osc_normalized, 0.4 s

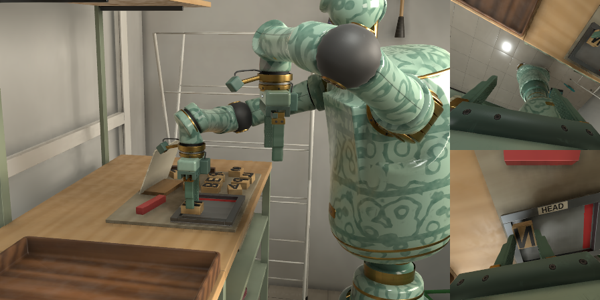R 501 -73 57, 0 -1 -100, -24 -97 1, 39. L 333 185 254, 0 0 -100, 0 -100 0, 110. Camera 485 1246 494, -5 -97 -22, -100 5 0

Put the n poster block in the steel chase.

[0.017, 0.017, -0.079, 0.000, 0.000, 0.000, 0.44, 0.000, 0.000, 0.000, 0.000, 0.000, 0.000, -1.00]
